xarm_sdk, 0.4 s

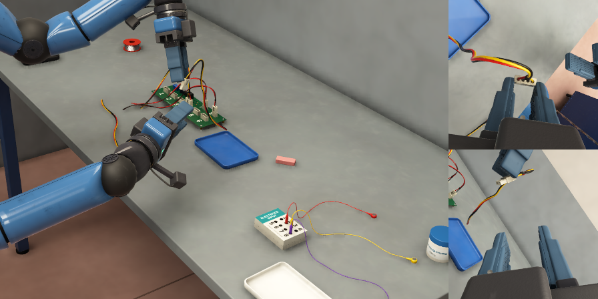R 597 -107 183, 84 53 11, 13 -39 91, 35. L 648 8 213, -7 -49 -87, -70 -60 39, 22. Camera 42 -1247 859, 43 74 -51, 88 -48 4
right.set_servo_cartesian([597.4, -107.2, 182.5, 83.4, -23.5, 124.9])
right.set_gripper_position(317)
left.set_servo_cartesian([647.7, 7.7, 212.5, 155.7, -17.6, -41.4])
left.set_gripper_position(196)

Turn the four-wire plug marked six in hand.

right.set_servo_cartesian([570.8, -114.2, 187.0, 86.4, -24.9, 121.5])
left.set_servo_cartesian([619.9, -35.1, 213.3, 129.9, -3.8, -30.2])
left.set_gripper_position(0)
